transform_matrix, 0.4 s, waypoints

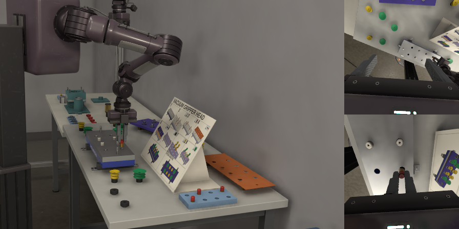R 321 -103 112, 0 0 -100, 94 -33 0, 13. L 487 183 494, 0 0 -100, 0 -100 0, 110. Base. Camera -648 -1555 640, 63 74 -23, 77 -64 4
right matrix: 0.327 0.945 -0.001 0.321 0.945 -0.327 -0.001 -0.103 -0.002 0.000 -1.000 0.112; gripper: 0.013
left matrix: 1.000 0.000 -0.001 0.487 0.000 -1.000 0.001 0.183 -0.001 -0.001 -1.000 0.494; gripper: 0.110
base: 0.000 0.000 0.000

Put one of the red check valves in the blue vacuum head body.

right matrix: 0.327 0.945 -0.001 0.322 0.945 -0.327 -0.002 -0.104 -0.002 -0.001 -1.000 0.110; gripper: 0.008
left matrix: 1.000 0.000 -0.003 0.487 0.000 -1.000 0.000 0.183 -0.003 0.000 -1.000 0.494
